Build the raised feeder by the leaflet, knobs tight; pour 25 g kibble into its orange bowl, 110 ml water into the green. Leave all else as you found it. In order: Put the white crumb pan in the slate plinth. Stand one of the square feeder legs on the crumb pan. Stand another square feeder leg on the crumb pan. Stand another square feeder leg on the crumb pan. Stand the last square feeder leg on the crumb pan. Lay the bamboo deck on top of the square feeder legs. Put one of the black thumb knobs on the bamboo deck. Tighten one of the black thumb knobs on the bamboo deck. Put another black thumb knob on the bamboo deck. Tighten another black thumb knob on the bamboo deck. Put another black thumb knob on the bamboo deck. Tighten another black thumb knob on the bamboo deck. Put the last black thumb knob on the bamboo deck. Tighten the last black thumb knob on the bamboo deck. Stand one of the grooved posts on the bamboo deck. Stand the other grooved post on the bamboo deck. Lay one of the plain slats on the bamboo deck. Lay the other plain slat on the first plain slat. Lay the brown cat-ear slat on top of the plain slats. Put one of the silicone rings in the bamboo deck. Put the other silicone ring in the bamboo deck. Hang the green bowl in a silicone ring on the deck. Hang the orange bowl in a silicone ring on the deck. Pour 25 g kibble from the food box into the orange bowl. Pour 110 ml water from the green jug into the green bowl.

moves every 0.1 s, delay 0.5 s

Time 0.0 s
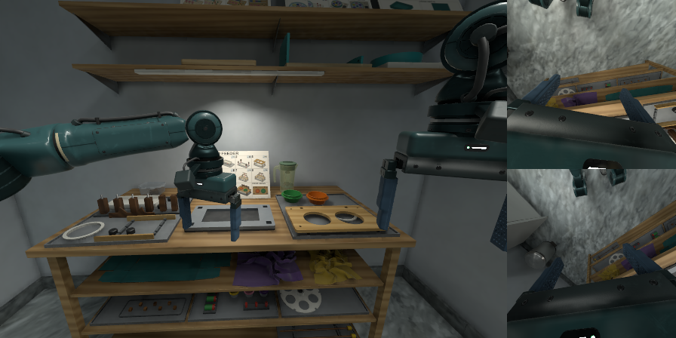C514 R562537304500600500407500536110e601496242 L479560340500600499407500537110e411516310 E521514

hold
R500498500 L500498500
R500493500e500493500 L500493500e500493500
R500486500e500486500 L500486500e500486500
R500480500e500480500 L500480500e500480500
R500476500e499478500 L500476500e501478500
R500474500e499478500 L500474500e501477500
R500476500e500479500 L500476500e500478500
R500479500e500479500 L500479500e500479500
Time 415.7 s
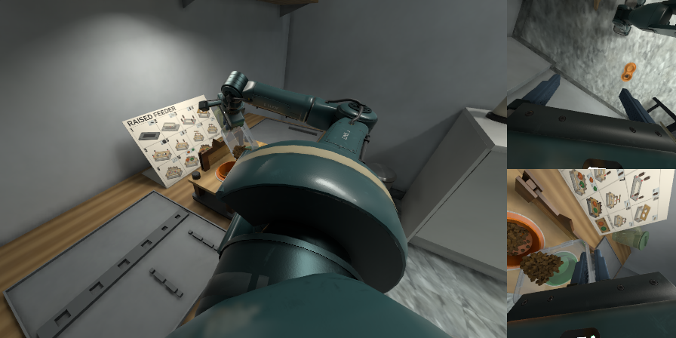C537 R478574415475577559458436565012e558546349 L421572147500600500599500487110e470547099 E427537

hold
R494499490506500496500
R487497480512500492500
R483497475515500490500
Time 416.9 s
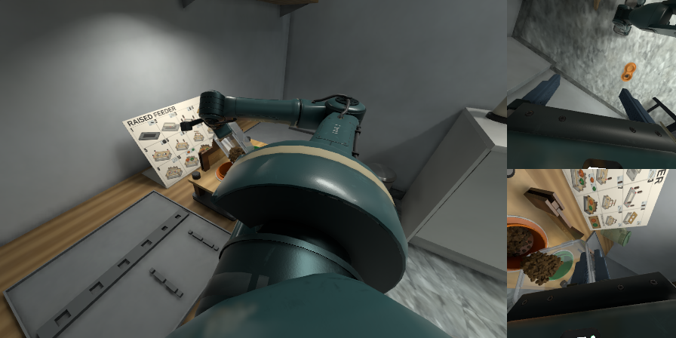C537 R470574402489559580444430544012e551543354 L421572147500600500599500487110e470547099 E427537

R510500515487500508500e516505491
R509499514488500508500
R508499513489500507500
R506499508493500505500
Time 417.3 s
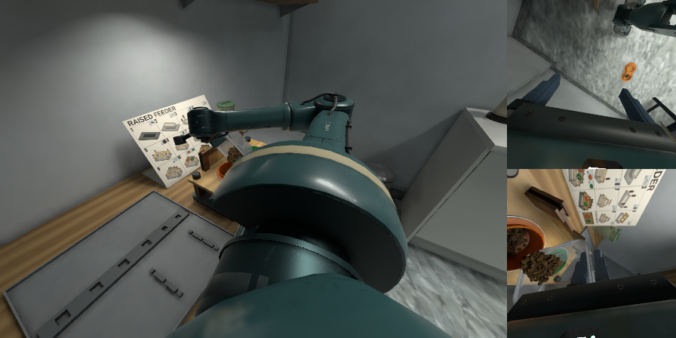C537 R469574401491555583442429540012e549543355 L421572147500600500599500487110e470547099 E427537

R503499503
hold
hold
hold
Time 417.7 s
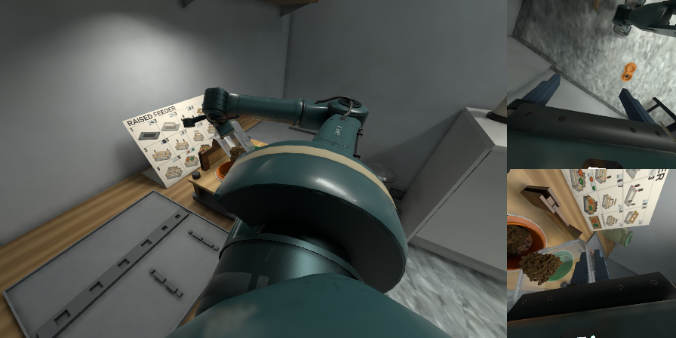C537 R473573407484567572450431552012e555545352 L421571147500600500599500487110e470547099 E427537

hold
R504502507495500502500
R508503514491500505500
R511502517489500507500
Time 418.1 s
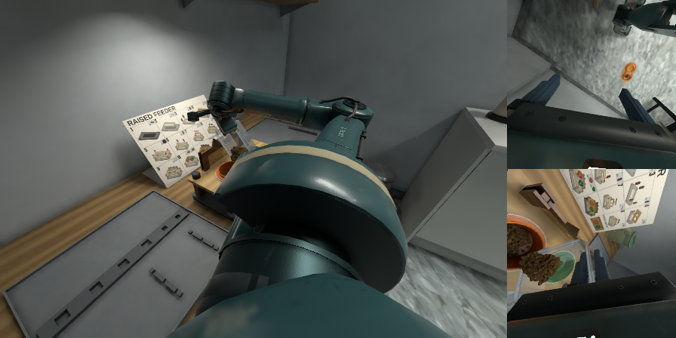C537 R474573408482568571451431554012e556545351 L421571147500600500599500487110e470547099 E427537

R510502515490500506500
R506501510494500504500
R502500504
hold
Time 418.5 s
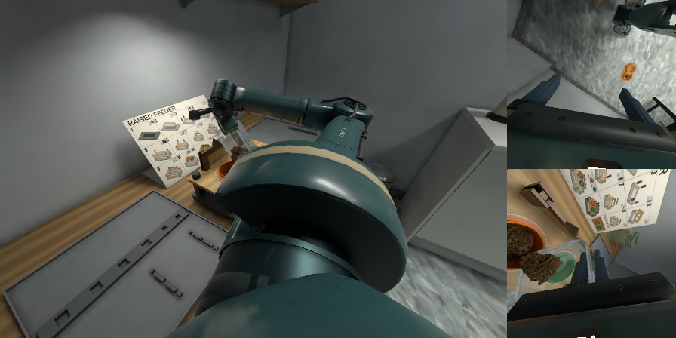C537 R475574411480572566454433559012e557545350 L421571147500600500599500487110e470547099 E427537

hold
hold
hold
hold
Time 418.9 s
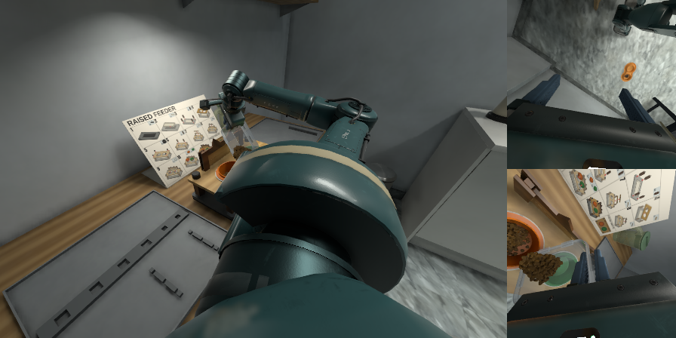C537 R478574415475577559458436565012e558545350 L421571147500600500599500487110e470547099 E427537

R494498489506500496500
R487496479512500492500
R484496475515500490500
R485498476515500490500
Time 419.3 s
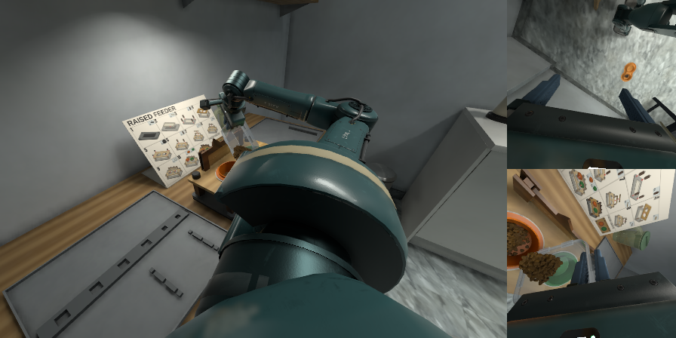C537 R478574415475577559458436565012e558545350 L421571147500600500599500487110e470547099 E427537

R487500480515500490500
R489500483515500490500
R490500485514499490500
R492500487513499492500
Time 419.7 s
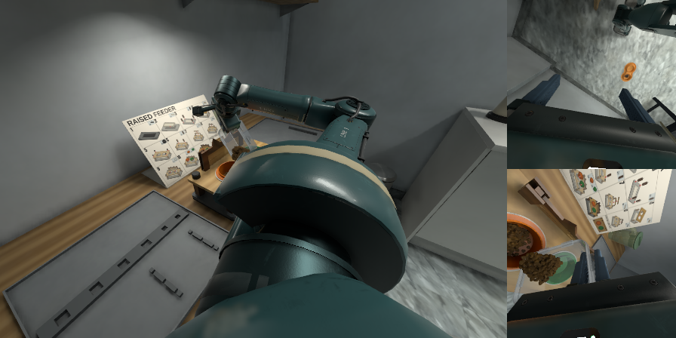C537 R474573408482569570452432555012e556544351 L421571147500600500599500487110e470547099 E427537

R498500497504500498500
R506500509493501504500e510503496
R510499515487500508500e517504493
R510500515487500509500e517503490
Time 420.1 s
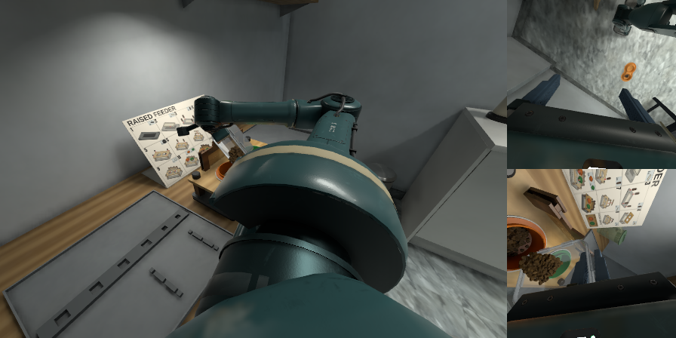C537 R469573401491554583441429540012e549543355 L421571147500600500599500487110e470547099 E427537

R510500515487500508500e514503492
R509500514488500507500
R506499508493500505500
hold
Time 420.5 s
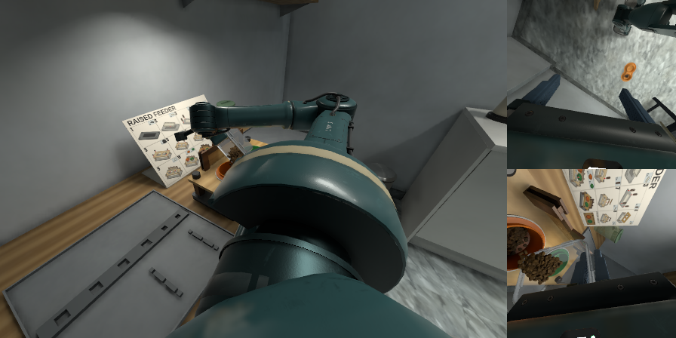C537 R470573403489558581444429543012e551543354 L421571147500600500599500487110e470547099 E427537

R500499500
R499499500500500499500
hold
hold
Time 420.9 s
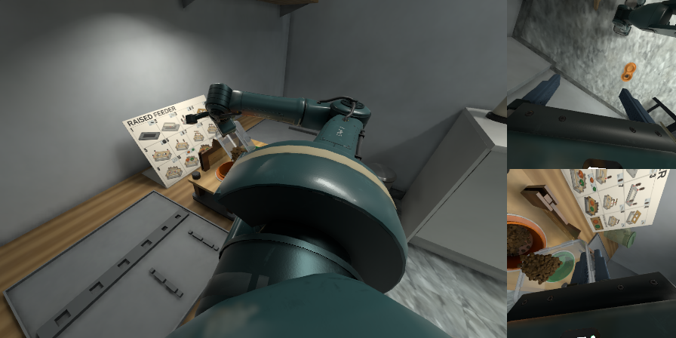C537 R474573408482568571451432554012e556545351 L421572147500600500599500487110e470547099 E427537

hold
hold
hold
R505502507495500503500
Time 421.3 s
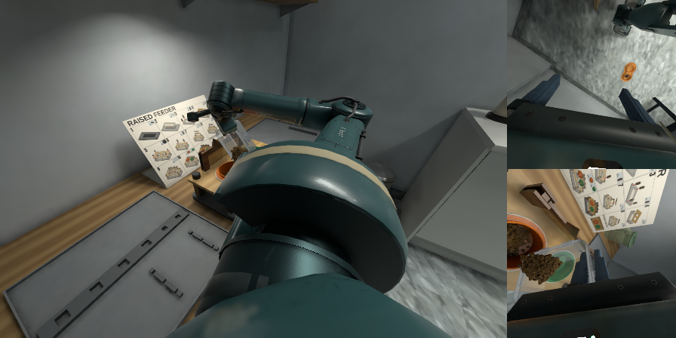C537 R473573408483568571451432554012e556545351 L421572147500600500599500487110e470547099 E427537

R509504514491500507500
R512503518489500508500
R511502516490500507500
R506501509494500504500
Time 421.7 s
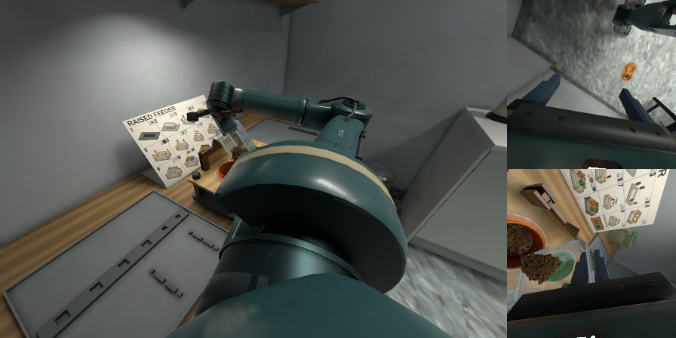C537 R473573408483568571451432554012e555545351 L421572147500600500599500487110e470547099 E427537

R502500503
hold
hold
hold
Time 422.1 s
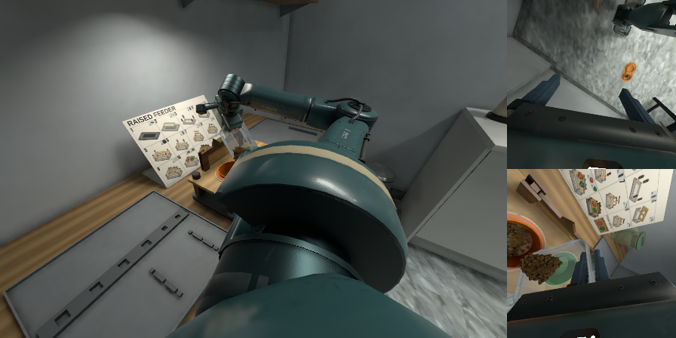C537 R477575414475576560458436564012e558546349 L421572147500600500599500487110e470547099 E427537

R494498490506500496500
R487496479512500491500
R483496474516500489500
R483498475516500489500
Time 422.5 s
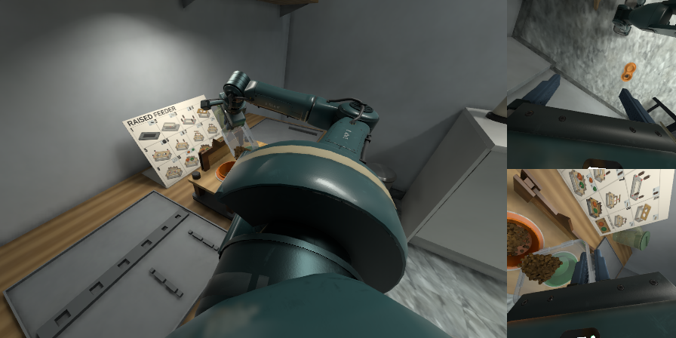C537 R478575415474576559458436565012e558546349 L421572147500600500599500487110e470547099 E427537

R487500479515500490500
R489500483515500490500
R490500485515500490500
R491500487514500491500
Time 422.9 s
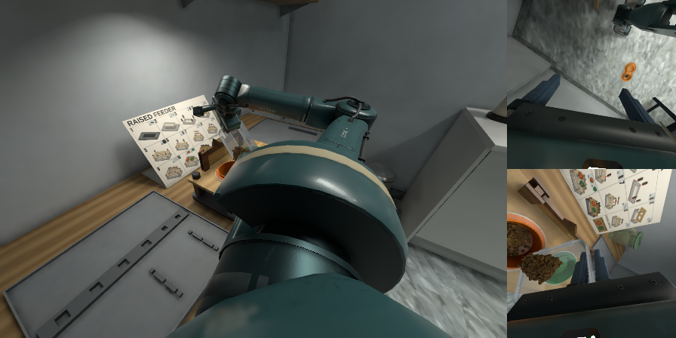C537 R474573408482569570452432555012e556544351 L421572147500600500599500487110e470547099 E427537

R499500498503500498500
R506500509492500504500e511502496
R511500516487500508500e518503491
R511500516486500509500e518504491
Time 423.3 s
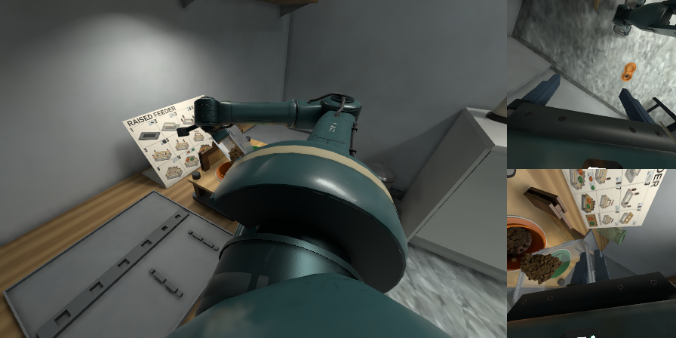C537 R468573400491553584441429539012e549543355 L421572147500600500599500487110e470547099 E427537

R510500516486500509500e515504492
R509498514488500508500
R506498509493500505500
R503499503497500502500
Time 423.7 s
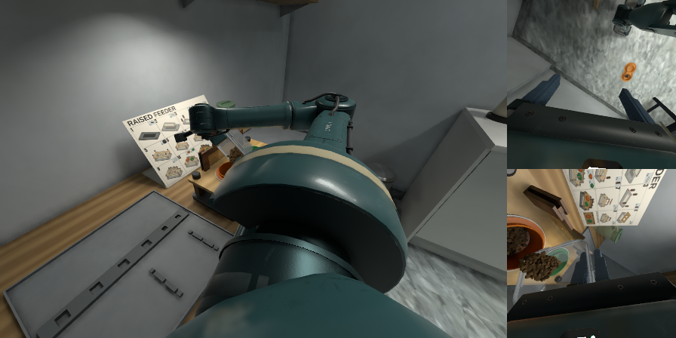C537 R470574402490557581443430542012e551543354 L421572147500600500599500487110e470547099 E427537

hold
hold
hold
hold
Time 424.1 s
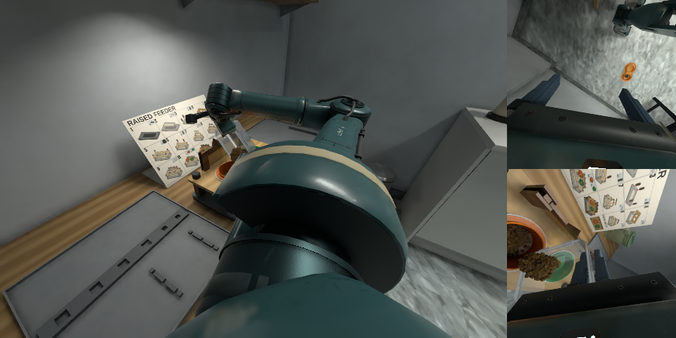C537 R474573408483568571451432554012e556544351 L421571147500600500599500487110e470547099 E427537

R504501507496500503500
R508503514492500506500
R511503517490500507500
R511502515490500506500
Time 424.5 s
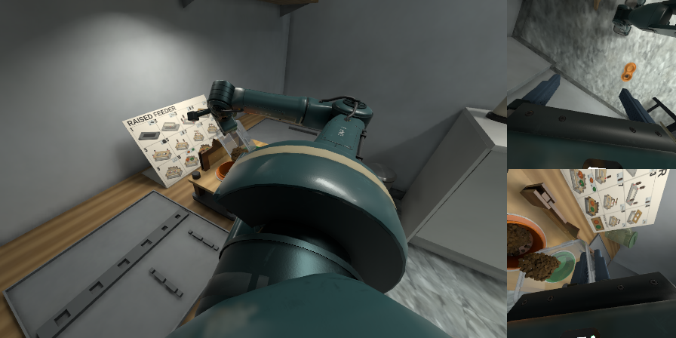C537 R474573408482569570451432554012e556544351 L421571147500600500599500487110e470547099 E427537

R506501509494500504500
R502500503
hold
hold
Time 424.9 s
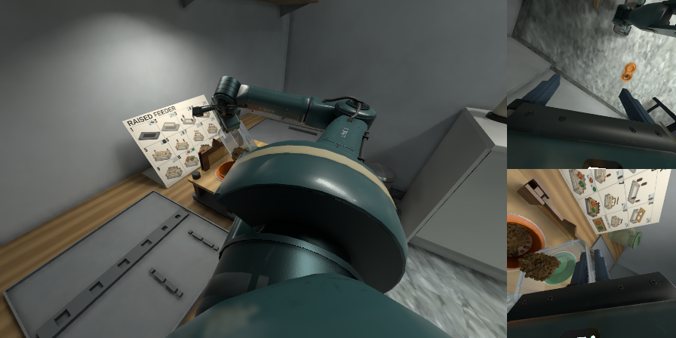C537 R476574413477574564456434561012e558545350 L421571147500600500599500487110e470547099 E427537

hold
hold
hold
R499502500493501504500
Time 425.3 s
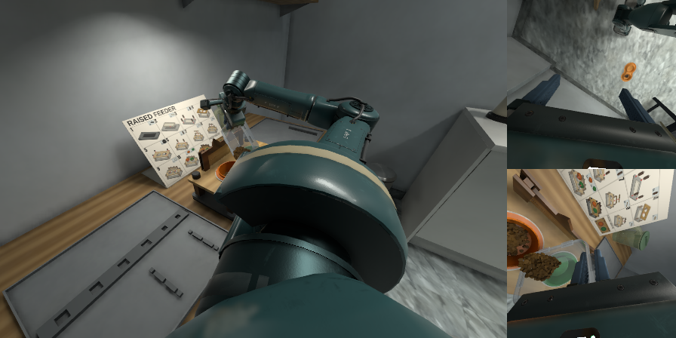C537 R478574415474576560458436564012e558545349 L421571147500600500599500487110e470547099 E427537

R499503500487501507500
R501503504485500509500
R505502508485500509500
R507502510486500509500e496506502
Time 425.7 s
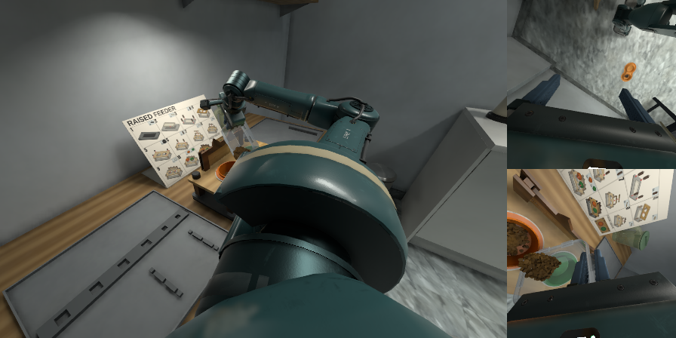C537 R478574415475576560458436564012e558545349 L421571147500600500599500487110e470547099 E427537

R507502510486500509500
R506503510486500510500
R506502509486500509500
R505500507486500509500
